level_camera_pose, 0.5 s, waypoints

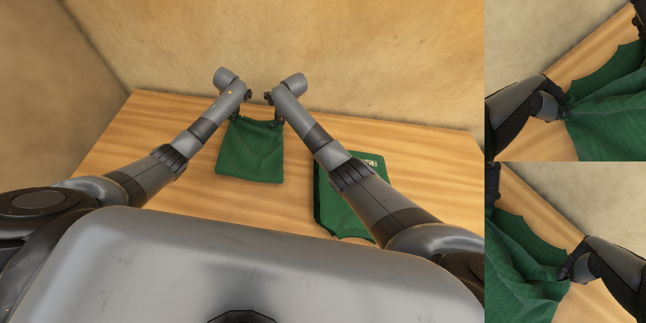R 163 584 518, -5 94 -34, 13 34 93, 0, tips 10 55 118, 23 35 118, 6 68 125, -13 50 121. L -38 587 547, -5 94 -34, -14 -35 -93, 0, tips 13 -48 122, 25 -59 125, 6 -64 123, -13 -55 121. Base. Head 9 62. Camera 641, 0 88 47, 100 0 0
R541646380495594466513534593000t500500500i500500500m500500500r500500500 L491647387495594466486465407000t500500500i500500500m500500500r500500500 B500500500 E500500

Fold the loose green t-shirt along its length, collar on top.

R541647380495594467513533593000t512525484i499491494m500484494 L490648387495594465487465407000t510466479i498525488m500511496
